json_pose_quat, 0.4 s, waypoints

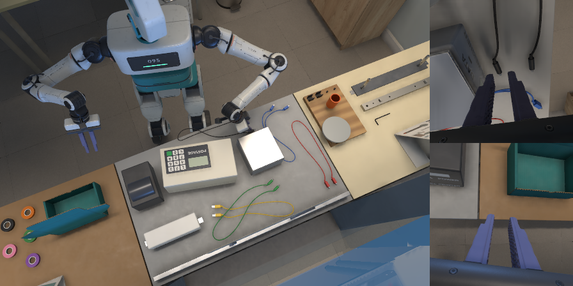R 409 -332 210, 42 -11 -90, 13 -97 18, 24. L 342 384 71, -7 38 -92, -98 -18 0, 23. Base. Camera 907 164 1458, -34 3 -94, 13 99 -1
{"right": {"position": [0.409, -0.332, 0.210], "rotation": [0.074, 0.971, 0.084, 0.211], "gripper": 0.024}, "left": {"position": [0.342, 0.384, 0.071], "rotation": [0.126, -0.753, 0.627, 0.152], "gripper": 0.023}, "base": [0.000, 0.000, 0.000]}

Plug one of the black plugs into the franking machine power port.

{"left": {"position": [0.346, 0.387, 0.059], "rotation": [0.138, -0.752, 0.623, 0.167]}}
